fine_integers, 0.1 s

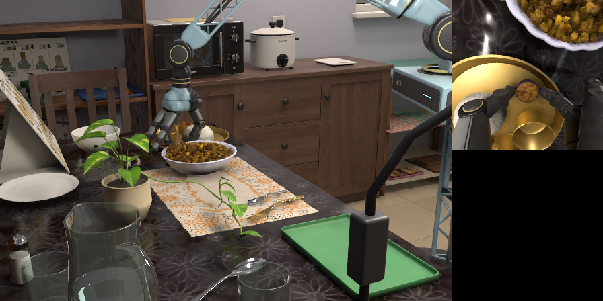R 838 -116 30, 2 2 -100, 84 54 2, 47, tips 0 -37 176, 30 114 166, 0 33 178, -30 111 168. Base. Camera 782 1501 500, -5 -95 -30, -100 6 -1
83756,-11567,2990,15099,27493,383,4695,0,-3680,17575,3034,11351,16637,0,3345,17805,-3034,11064,16776,0,0,0

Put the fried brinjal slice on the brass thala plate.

83749,-11564,3003,15099,27493,383,4847,0,-3779,17574,3034,11108,16748,0,3406,17782,-3034,11032,16796,12,0,5
